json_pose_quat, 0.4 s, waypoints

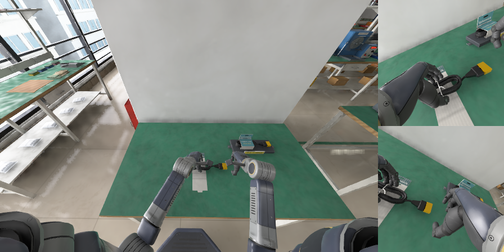R 448 -228 85, 5 14 -99, 99 -15 3, 36, tips 16 10 117, 16 79 111, 6 43 75, -10 40 66, -22 40 59. L 473 -63 42, 0 -34 -94, -100 5 -2, 51, tips 12 -13 124, 20 -79 125, 4 -79 125, -12 -78 122, -28 -77 109. Base. Camera 115 -1 715, 71 1 -71, 1 -100 0
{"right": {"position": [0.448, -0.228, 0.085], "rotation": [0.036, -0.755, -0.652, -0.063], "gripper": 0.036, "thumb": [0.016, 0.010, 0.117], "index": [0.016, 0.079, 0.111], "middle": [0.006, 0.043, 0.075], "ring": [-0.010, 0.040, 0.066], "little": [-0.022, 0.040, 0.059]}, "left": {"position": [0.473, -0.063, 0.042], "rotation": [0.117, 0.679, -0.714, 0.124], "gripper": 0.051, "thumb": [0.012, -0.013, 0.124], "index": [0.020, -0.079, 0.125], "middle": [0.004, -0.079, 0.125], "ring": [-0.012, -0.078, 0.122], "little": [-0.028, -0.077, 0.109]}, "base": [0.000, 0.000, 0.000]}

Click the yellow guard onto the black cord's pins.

{"right": {"position": [0.389, -0.216, 0.078], "rotation": [-0.002, -0.710, -0.700, -0.084], "gripper": 0.027, "thumb": [0.016, 0.018, 0.108], "index": [0.017, 0.074, 0.107], "middle": [0.006, 0.043, 0.073], "ring": [-0.010, 0.040, 0.064], "little": [-0.021, 0.039, 0.059]}, "left": {"position": [0.472, -0.063, 0.029], "rotation": [0.116, 0.683, -0.711, 0.124], "gripper": 0.035, "thumb": [0.012, -0.036, 0.120], "index": [0.021, -0.067, 0.124], "middle": [0.004, -0.073, 0.124], "ring": [-0.012, -0.074, 0.121], "little": [-0.028, -0.074, 0.109]}}
